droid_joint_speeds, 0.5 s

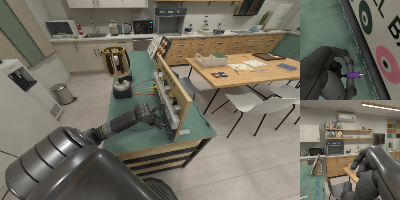R joints 23 46 37 117 98 -75 22, 384 -333 453, 38 79 -49, 78 1 62, 15, tips 17 25 107, 17 68 108, 6 43 75, -10 40 66, -22 39 60. L joints 8 37 -21 129 29 -92 98, 373 186 55, 6 -59 -80, -64 -65 42, 0, tips 16 -35 106, 25 -55 107, 6 -45 62, -10 -44 56, -22 -42 50. Torso joints 373. Base. Head 35 44. Camera 59 46 609, 59 41 -69, 57 -82 0

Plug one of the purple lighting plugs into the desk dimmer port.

[0.00, 0.00, 0.00, -0.01, 0.00, 0.00, 0.00, 0.84, 0.000, 0.000, 0.000, 0.000, 0.000, 0.000, 0.000, 0.000, 0.000, 0.000, 0.000, 0.000, 0.000, 0.000, 0.000, 0.07, -0.06, -0.05, -0.04, -0.04, -0.05, 0.02, 1.00, 0.004, -0.006, -0.004, 0.000, 0.000, 0.000, 0.000, 0.000, 0.000, 0.000, 0.002, 0.000, 0.000, 0.000, 0.000, 0.000, 0.000, 0.000, 0.002, 0.00, 0.00]
